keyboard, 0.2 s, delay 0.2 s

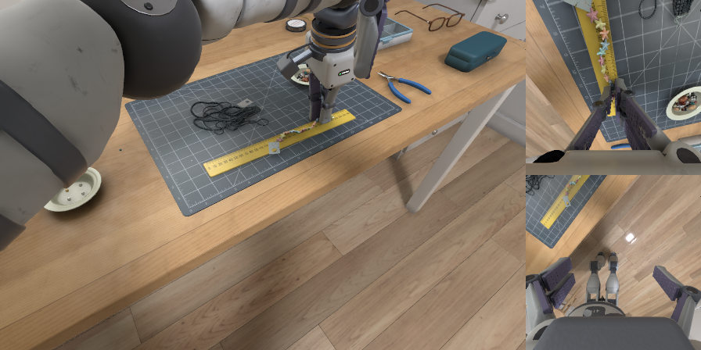R 145 120 206, 0 100 0, 98 0 -21, 120. L 114 333 433, 9 99 13, -34 -10 94, 4. Camera 363, 0 77 64, 100 0 0

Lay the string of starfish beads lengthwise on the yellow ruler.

L> z13
